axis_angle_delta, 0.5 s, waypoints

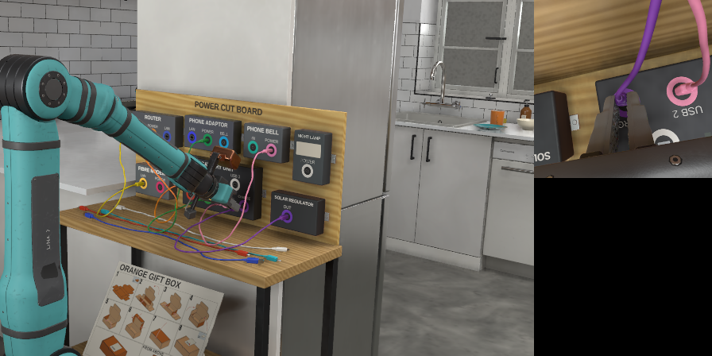R 720 163 72, 83 12 -55, -15 99 0, 10. Camera -526 -1259 545, 68 70 -20, 72 -69 4

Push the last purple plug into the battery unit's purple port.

position: 2.4 0.3 0.0; rotation: -0.29 -0.82 -0.50 0.1; gripper: 0.0
